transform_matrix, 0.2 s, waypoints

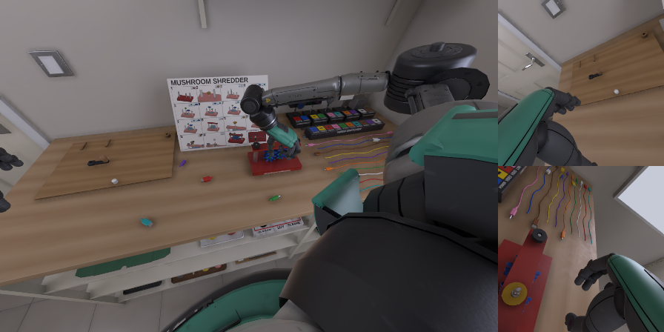R 343 -395 135, 0 0 -100, -68 -74 0, 42, tips 15 18 124, 23 75 125, 6 75 126, -10 40 66, -21 39 59. L 488 188 279, 0 0 -100, -100 0 0, 96, tips 15 12 123, 21 -106 124, 4 -106 125, -13 -107 122, -28 -104 102. Base. Head -37 46. Camera 80 -50 529, 53 -42 -74, -60 -80 2
right matrix: 0.735 -0.678 -0.003 0.343 -0.678 -0.735 0.005 -0.395 -0.006 -0.001 -1.000 0.135; gripper: 0.042; thumb: 0.015 0.018 0.124; index: 0.023 0.075 0.125; middle: 0.006 0.075 0.126; ring: -0.010 0.040 0.066; little: -0.021 0.039 0.059
left matrix: 0.000 -1.000 -0.002 0.488 -1.000 0.000 0.001 0.188 -0.001 0.002 -1.000 0.279; gripper: 0.096; thumb: 0.015 0.012 0.123; index: 0.021 -0.106 0.124; middle: 0.004 -0.106 0.125; ring: -0.013 -0.107 0.122; little: -0.028 -0.104 0.102
base: 0.000 0.000 0.000
head: -0.647 0.802

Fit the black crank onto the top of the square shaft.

right matrix: 0.735 -0.678 -0.002 0.342 -0.678 -0.735 0.003 -0.395 -0.004 -0.001 -1.000 0.136; thumb: 0.014 0.018 0.124
left matrix: 0.000 -1.000 0.000 0.486 -1.000 0.000 0.000 0.189 0.000 0.000 -1.000 0.280
base: 0.005 0.036 0.114
head: -0.649 0.800
